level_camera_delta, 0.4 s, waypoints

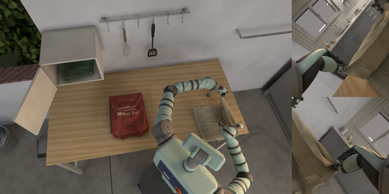R 640 1346 463, 30 94 15, 84 -34 43, 0, tips 13 35 103, 19 45 105, 7 44 104. L 585 1347 722, 33 94 -3, -94 33 10, 0, tips 15 -38 105, 19 -45 106, 3 -39 105. Base. Camera 2335, 0 89 46, 100 0 0

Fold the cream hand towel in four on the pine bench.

R460531493504500492500t505531481i496478487m498490494 L461531494498500490500t502470484i495524487m502508495 B500500500
